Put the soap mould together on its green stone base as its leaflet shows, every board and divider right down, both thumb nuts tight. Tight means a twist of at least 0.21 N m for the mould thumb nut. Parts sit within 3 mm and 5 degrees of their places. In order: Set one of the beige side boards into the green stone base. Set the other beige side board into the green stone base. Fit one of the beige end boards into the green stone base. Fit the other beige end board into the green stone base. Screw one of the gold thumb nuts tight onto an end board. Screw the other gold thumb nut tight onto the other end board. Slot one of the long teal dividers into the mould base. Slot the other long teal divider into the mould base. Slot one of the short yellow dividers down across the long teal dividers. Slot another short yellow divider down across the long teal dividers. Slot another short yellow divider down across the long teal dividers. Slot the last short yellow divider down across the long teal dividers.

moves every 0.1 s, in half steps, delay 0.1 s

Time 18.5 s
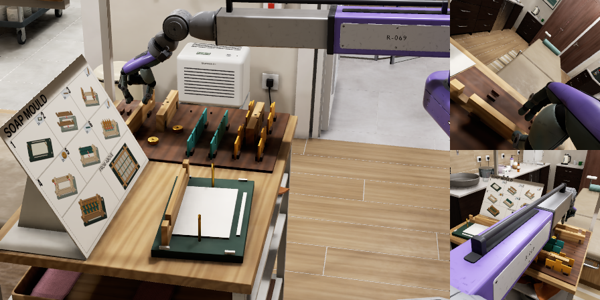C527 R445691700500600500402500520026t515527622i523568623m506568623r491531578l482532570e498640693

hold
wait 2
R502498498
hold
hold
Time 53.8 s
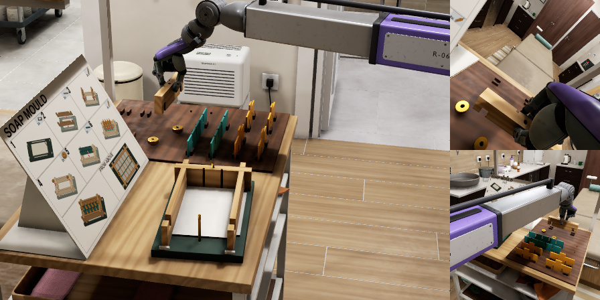C527 R467679692500600500406500535016t515532623i522563623m503564623r491531578l482532570e518629676

R525470368500538500500t500508497
R524478366500538500500t500511497
R524482366500538500500t501514496
R523486366500538500500
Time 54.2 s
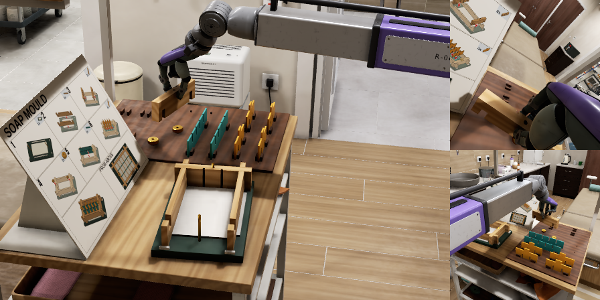C527 R472675664499600501420499560016t514532623i522562623m503564623r491531578l482532570e521626648

R523488366498538500500
R522492364498540500500
R523496366498540498500
R523498366500538498500
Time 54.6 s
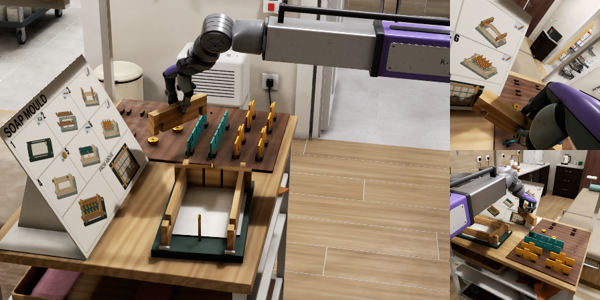C527 R476674641499600500435499576016t514533623i522563623m503564624r491531578l482532570e522625621

R524498366500538498500
R524498366498538500500
R523500366498540498500
R523500366498538498500
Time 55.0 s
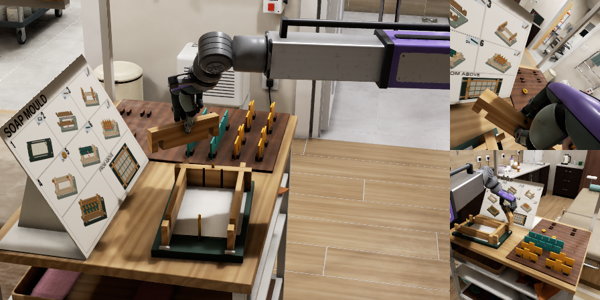C527 R480674616499600500457499590016t514533623i522563623m503564624r491531578l482532570e521625595

R523502366498538498500
R524502366498538498500
R523502366498540498500
R523502366498540498500
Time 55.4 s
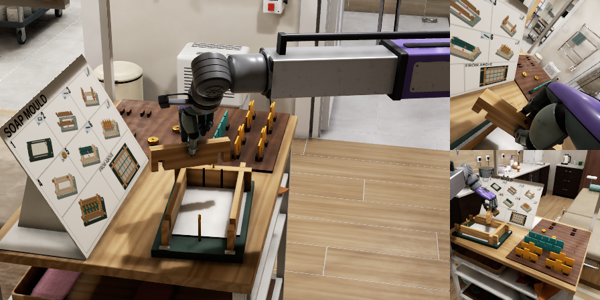C527 R485674591499600501481499598016t514533623i522563623m503564624r491531578l482532570e519625571

R523504366498538498500
R522506375498536498500
R518508392498532498500
R514512423498524498500
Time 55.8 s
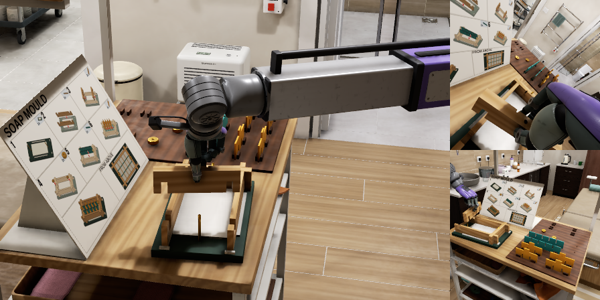C527 R489675567499600501505499600016t514533623i522563623m503564624r491531578l482532570e515626549

R509520455
R504518483498506498500
R501512496
hold
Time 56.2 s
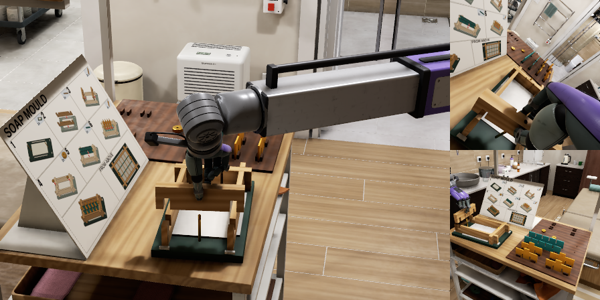C527 R490679560499600500511500599016t514533623i522563623m503564624r491531578l482532570e514629543

hold
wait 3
R503496503
R503496505
R501496506
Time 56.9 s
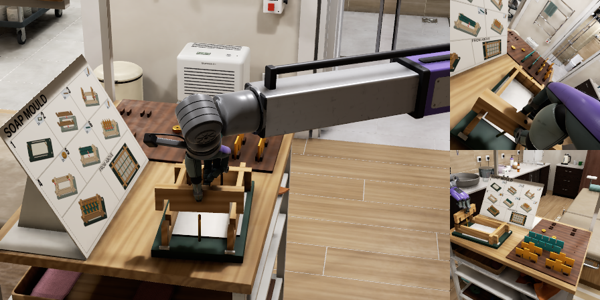C527 R490679561499600500511500599016t514533623i522563623m503564624r491531578l482532570e514629543

hold
hold
hold
R502504502498506500500
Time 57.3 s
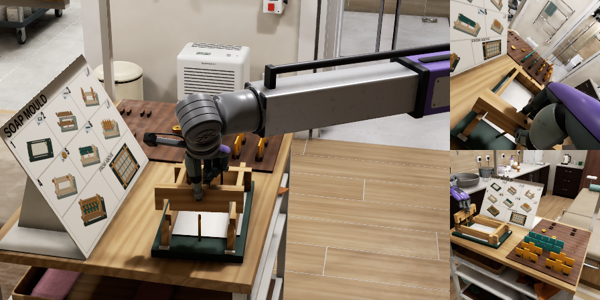C527 R490679561499600500511500599016t514533623i522563623m503564624r491531578l482532570e514629544

R502510502496510499500
R500510502498510498500
hold
R503498503
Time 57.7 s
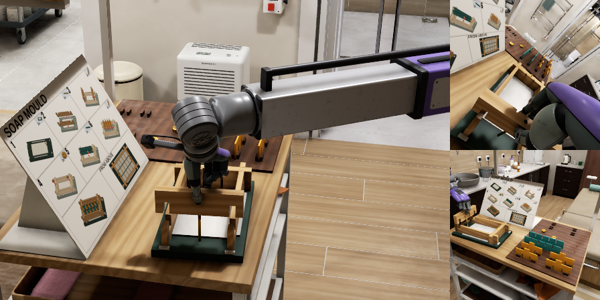C527 R489681561500600499516501599016t514533623i522563623m503564624r491531578l482532570e512631544

hold
hold
R500498502
R500500502498500502500
R502502502
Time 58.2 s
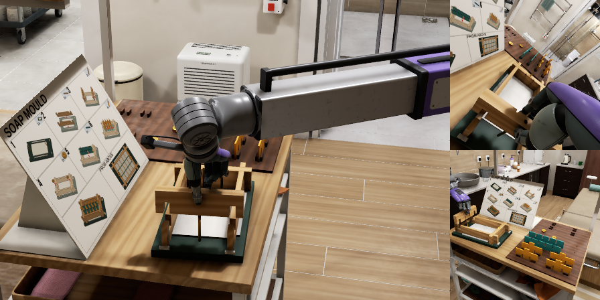C527 R489682561499600498516502599016t514533623i522563623m503564624r491531578l482532570e512631544

R503504503
R502506502
R500506502
hold
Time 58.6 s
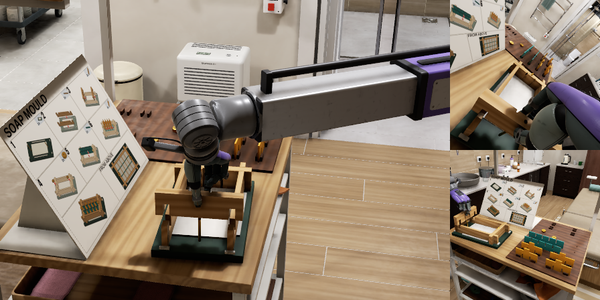C527 R489683561499600498516502599016t514533623i522563623m503564624r491531578l482532570e512632544

R503500503
hold
hold
hold
R500506502
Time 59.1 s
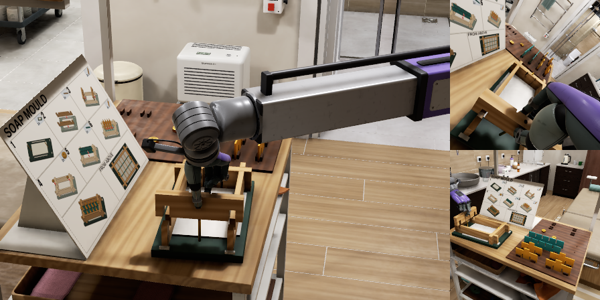C527 R490683561499600498516502599016t514533623i522563623m503564624r491531578l482532570e512632544

R500516502
R502522502
R503522503
R503522503
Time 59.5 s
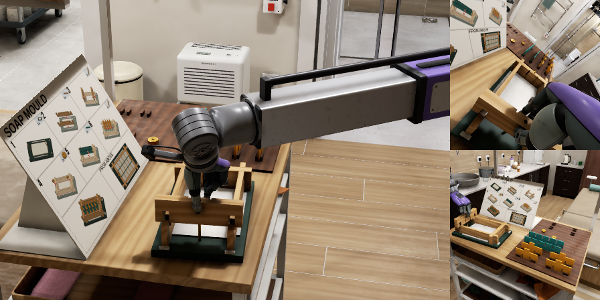C527 R490688561499600498516502599016t514533623i522563623m503564624r491531578l482532570e512636544

R503520503
R502516502
R502510502
R502508502
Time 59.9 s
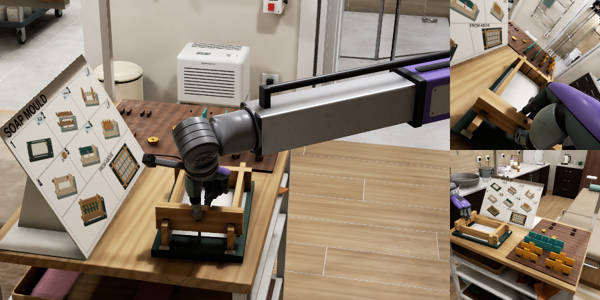C527 R490691561499600498516502599016t514533623i522563623m503564624r491531578l482532570e512639544

R500506502
hold
hold
hold
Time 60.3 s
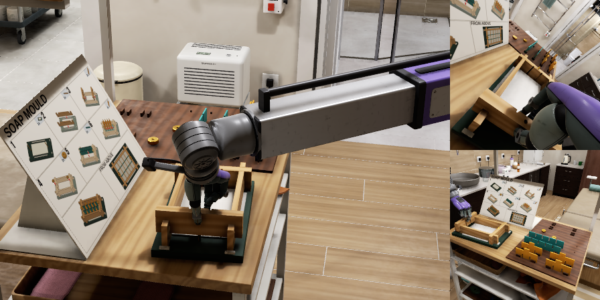C527 R489692561499600498516502599016t514533623i522563623m503564624r491531578l482532570e512640544

R502508502
R502520502
R502522502
R502514502
R503510503
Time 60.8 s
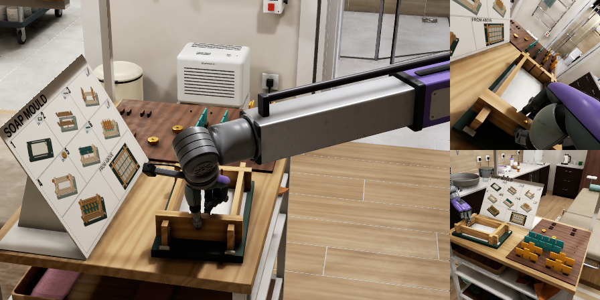C527 R489696561499600498516502599016t514533623i522563623m503565624r491531578l482532570e512643544

R503508503500498500500
R500506502
hold
hold
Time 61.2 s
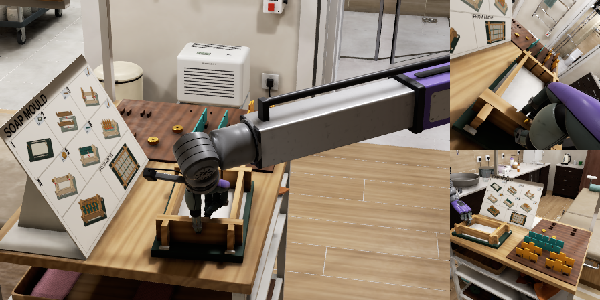C527 R489697561499600498516502599017t514532623i522563623m503565624r491531578l482532570e512645544

hold
Rt500501500i500497500m500498500
Rt500499500i500501500m500499500
Rm500501500
Ri500501500
Rt500500499i500501500m500502500
Rt500499500i500502500
Rt500495500i500505500m500505500
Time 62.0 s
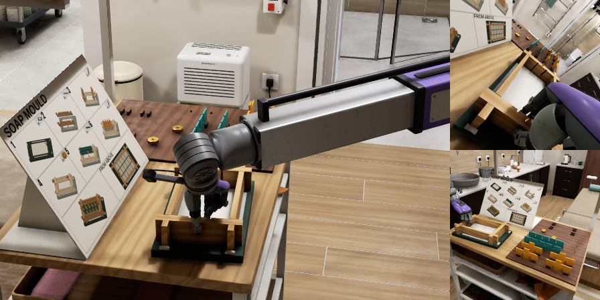C527 R489698561499600498516502599020t514531622i522565623m503567624r491531578l482532570e512645544

R503496503t501492500i501509500m501507499
Rt501490499i501510499m502509499
Rt501492499m502507499
Ri501503500m502503500
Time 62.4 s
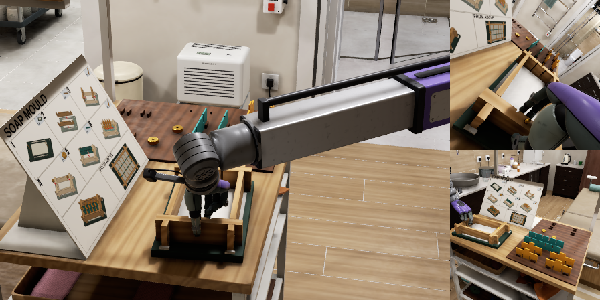C527 R490698561499600498516502599039t515521622i523575623m505576623r491531578l482532570e512645544

Rt500498500
hold
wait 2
R502496502
R502486502
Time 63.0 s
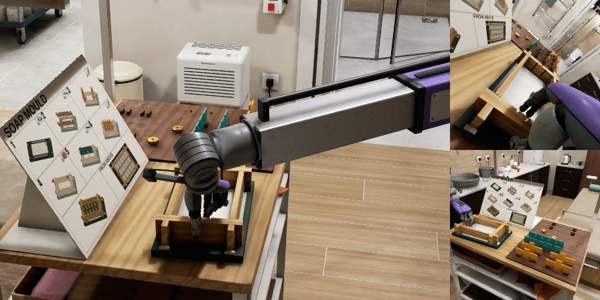C527 R490697561499600498516502599042t515519622i524576623m506576623r491531578l482532570e512645544

R502472502
R499458515500498500500
R493448534500494500500
R483448565500488500500
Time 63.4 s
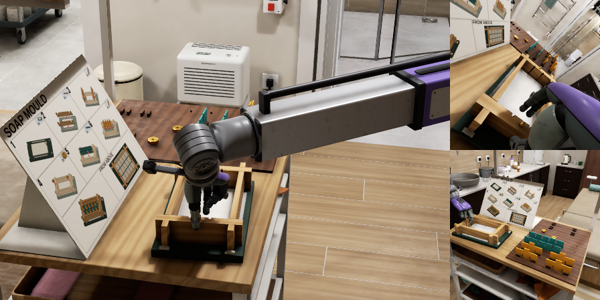C527 R489691563499600498514502599042t515519622i524576623m506576623r491531578l482532570e512639546

R476458597500482500500
R470472619502478500500
R466482630502476502500
R465488632502476502500
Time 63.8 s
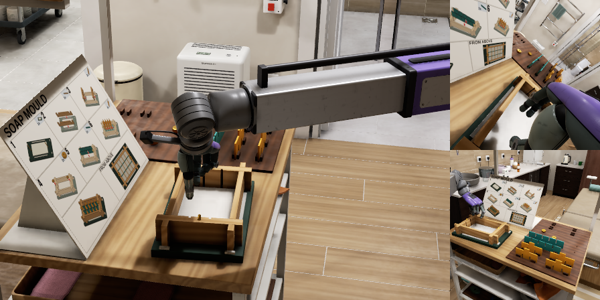C527 R483685583500600499501501600042t515519622i524576623m506576623r491531578l482532570e511634564

R465492634500476502500
R465492634500474502500
R465494632500474502500
R467496632502474502500
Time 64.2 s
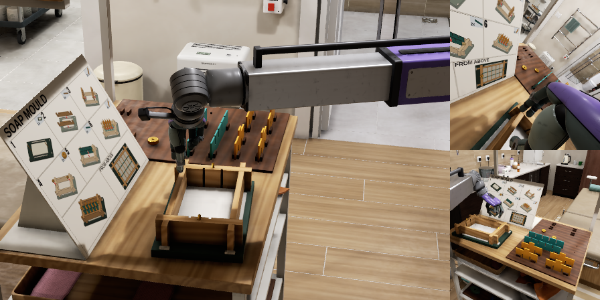C527 R475684611500600499482501598042t515519622i524576623m506576623r491531578l482532570e509633586

R466500630502476502500
R467500632502474502500
R465502632500474502500
R465502632500474502500
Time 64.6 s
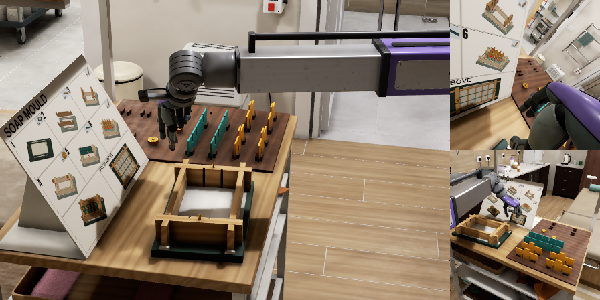C527 R468684635500600499466501594042t515519622i524576623m506576623r491531578l482532570e507633609

R464504630502476502500
R464506630502476502500
R466510630502476502500
R469514621500476502500
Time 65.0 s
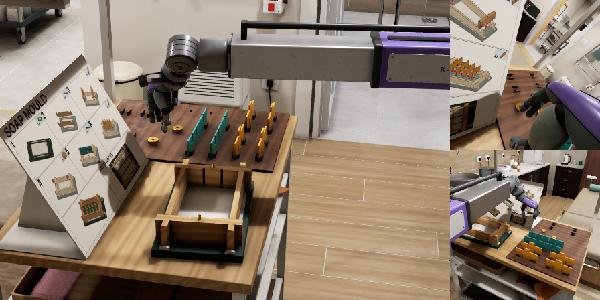C527 R461686660500600500452500588042t515519622i524576623m506576623r491531578l482532570e503635631

R473518602500480502500
R481522572500486500500
R490524541
R496520519500496502500
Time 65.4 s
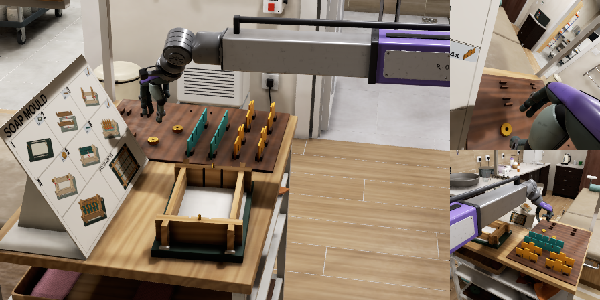C527 R458690672501600500445501583042t515519622i524576623m506576623r491531578l482532570e501638646

R501512506
R502502502
hold
hold
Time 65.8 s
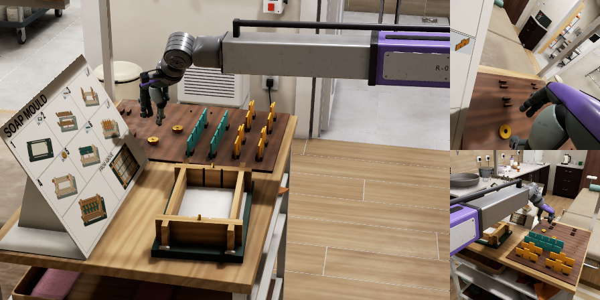C527 R457691673500600500444500583042t515519622i524576623m506576623r491531578l482532570e501640647

hold
hold
hold
R502498498
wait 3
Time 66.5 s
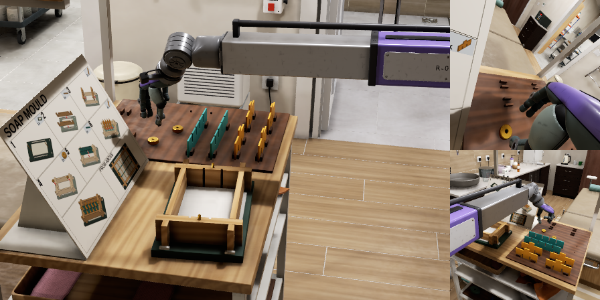C527 R457691672500600500444500583042t515519622i524576623m506576623r491531578l482532570e501640646

R502516502
R502536502
R502558502
R502564500
R504556499
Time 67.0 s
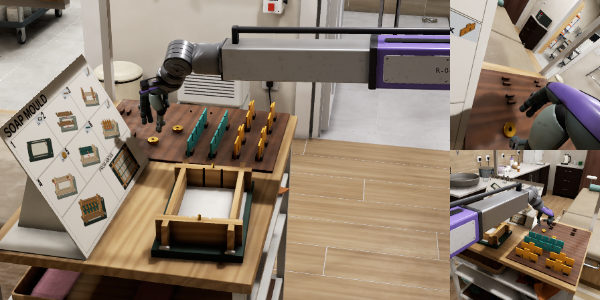C527 R457699672500600500444500583042t515519622i524576623m506576623r491531578l482532570e501648647

R502538500
R502520500
R502506502
hold
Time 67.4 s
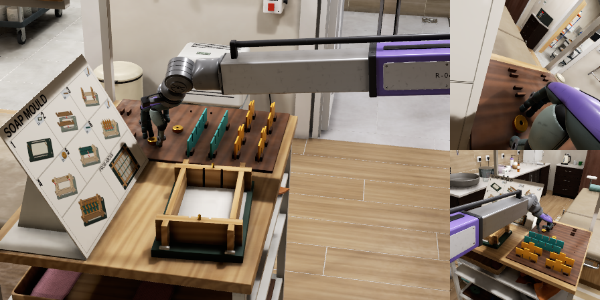C527 R457706672500600500444500583042t515519622i524576623m506576623r491531578l482532570e501653647

hold
hold
Rt501507500i498497500m498496500
Rt501509500i499497500m498497500
Rt501509500m498497500
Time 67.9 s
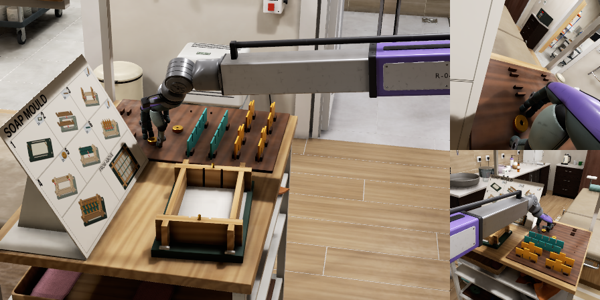C527 R457706672500600500444500583037t516522622i523574623m505574623r491531578l482532570e501653647

Rt501507500i500497500m499497501
Ri500497500
Rt500504500i500497500m500497501
Rt500504500i500497500m500497501
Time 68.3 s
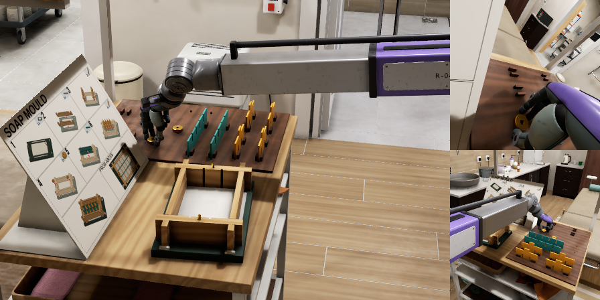C527 R457706672500600500444500583025t517531622i523571623m503570624r491531578l482532570e501653647

Ri500497500m500497500
Rt500504499m500496500
Rt500503499m500495499
R502498500t499501499i499497500
Rt499500499m500495499
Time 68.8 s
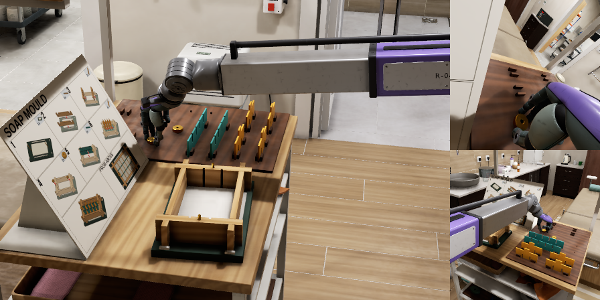C527 R457706672500600500444500583022t516531622i522570623m503566624r491531578l482532570e501653647

hold
R502490500t499502499
R502476500
R503456497500498500500
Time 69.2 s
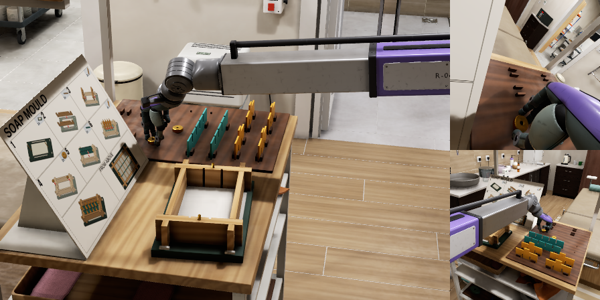C527 R457705672500600500444500583022t516529622i522568623m503564624r491531578l482532570e501652647

R504436491500494500500
R510424471500482500500
R518416441500462500500
R526424413500446500500
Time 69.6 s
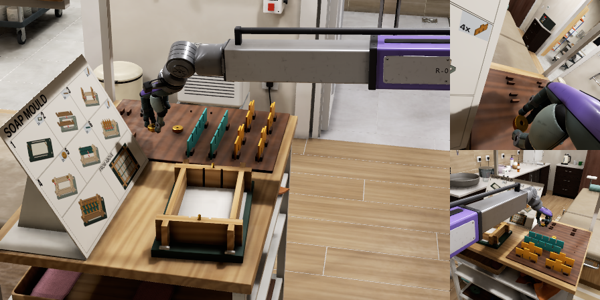C527 R459692667500600500435500576022t515529622i522568623m503564624r491531578l482532570e505641644

R531440397500434500500
R534460391500430500500
R534472391500428500500
R534480390498428500500
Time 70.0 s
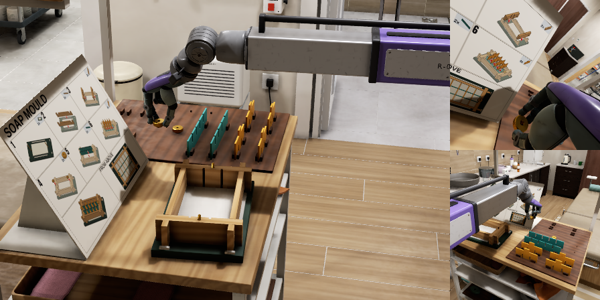C527 R465683647500600501409500541022t515529622i522568623m503564624r491531578l482532570e517633635

R534486390498428500500
R533488387498428498500
R533492389498428498500
R533494389498428498500
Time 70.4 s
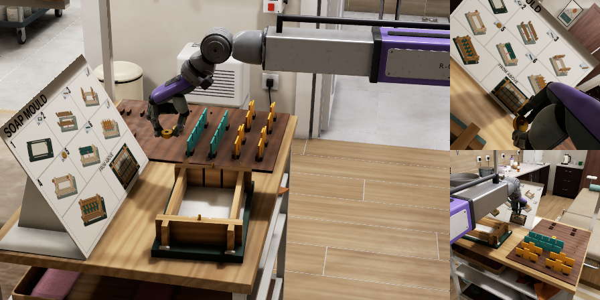C527 R471681626500600501400500495022t515529622i522568623m503564624r491531578l482532570e523631628

R533498389498428500500
R533498389498428500500
R533500389498428500500
R533500389498428498500
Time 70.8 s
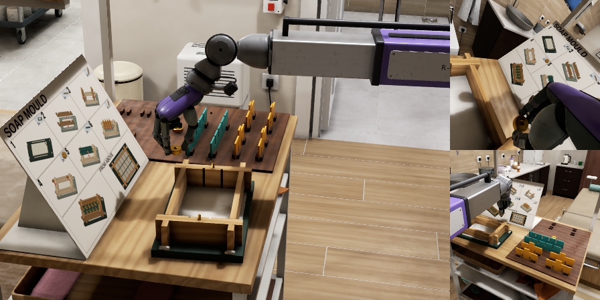C527 R478681602499600501416500446022t515529622i522568623m503564624r491531578l482532570e525631620

R531500389498428498500
R531500389498428498500
R531502389498428498500
R534504390498428498500
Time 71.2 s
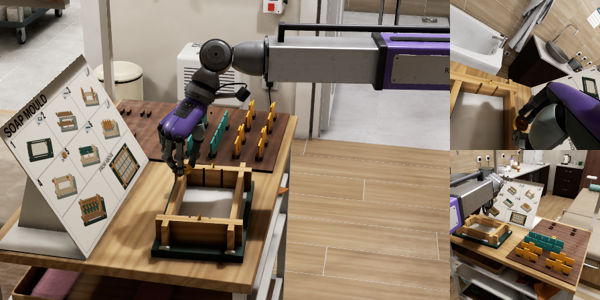C527 R483681584500600501445500417022t515529622i522568623m503564624r491531578l482532570e521631610

R532506393498430498500
R530506402498436498500
R525508417500446498500
R518512443500462498500
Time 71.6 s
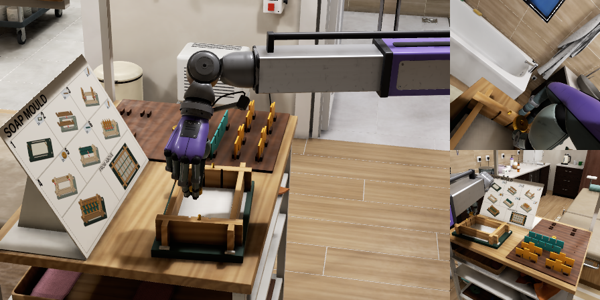C527 R488683565500600500483500401022t515529622i522568623m503564624r491531578l482532570e515632596

R510520471500480498500
R506520489498492498500
hold
hold
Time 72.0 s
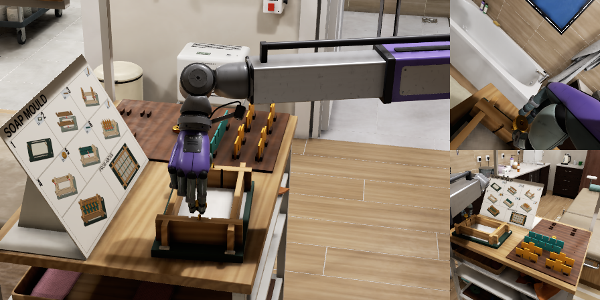C527 R490686561501600500492500400022t515529622i522568623m503564624r491531578l482532570e513635593

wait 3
R501496504
hold
hold
R503498503
hold
hold
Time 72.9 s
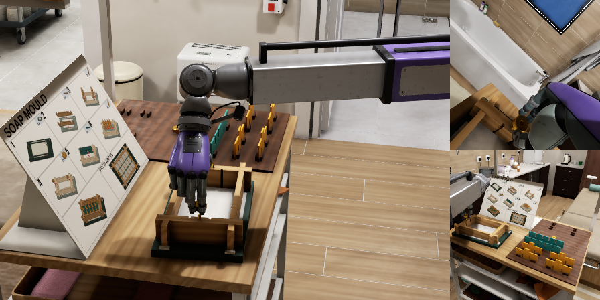C527 R490686561501600500492500400022t515529622i522568623m503564624r491531578l482532570e513635593

R500504500500500498500
R500510500499500494500
R500512500
R500510502
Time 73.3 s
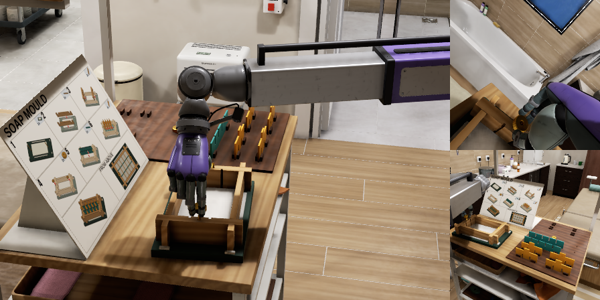C527 R489688561503600499492500400022t515529622i522568623m503564624r491531578l482532570e511637593

R500508502
R502506502
R502502502
hold
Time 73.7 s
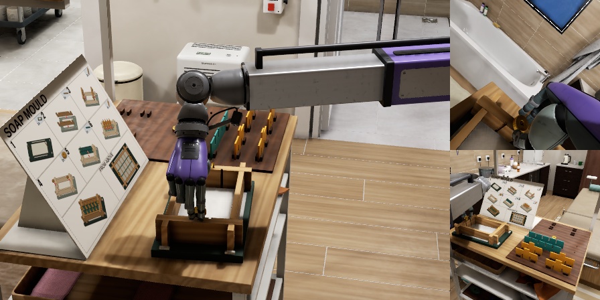C527 R489690561503600499492500400022t515529622i522568623m503564624r491531578l482532570e511639593

hold
R502500502500506500500
R502502502498518500500
R502502502498544500500
R503500503498570500500
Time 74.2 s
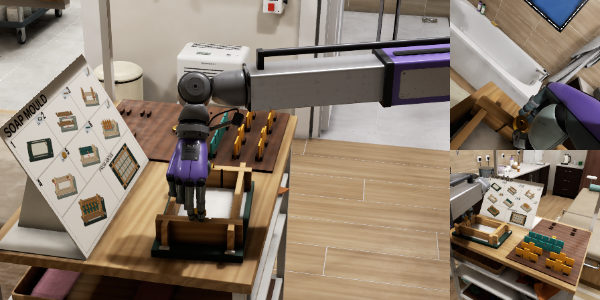C527 R489690561503600499485499401022t515529622i522568623m503564624r491531578l482532570e514639593

R503498503500584500500
R504498501500588500500
R504498501500588502500
R504498499498590502500
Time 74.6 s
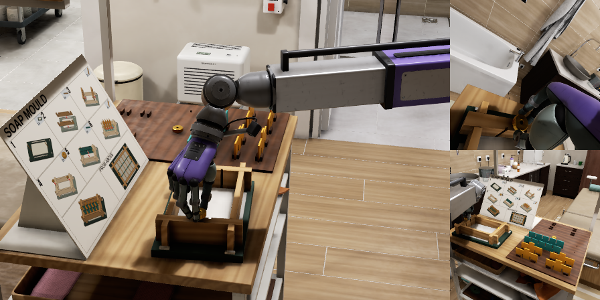C527 R489691561503600497432500427021t513529622i522568623m503563624r491531578l482532570e529639590

R504498501500590502500
R504496499500584502500
R502496500500556502500
hold
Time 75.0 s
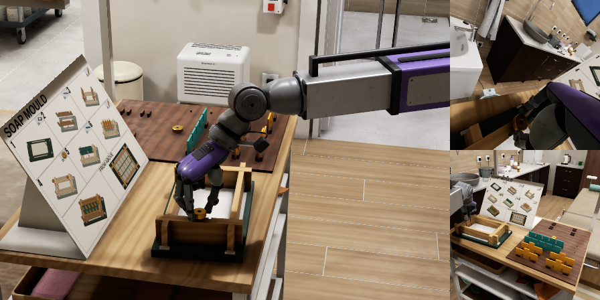C527 R490691561501600496405499467021t513529622i522568623m503563624r491531578l482532570e540639582

R502498500500506502500
Rt502505500m500498499
Rt503507500i499498500m500497499
Rt504508500
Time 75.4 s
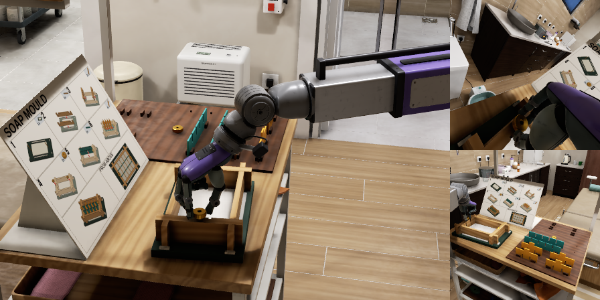C527 R490691561499600496404498473021t513529622i522568623m503563624r491531578l482532570e540640581

R500498500t502504500i500499500m500499500
Rt500499499i501500500m500501500
R495500497502500500500i501501500
R493500497504500499500t500499499i500501500m500501500
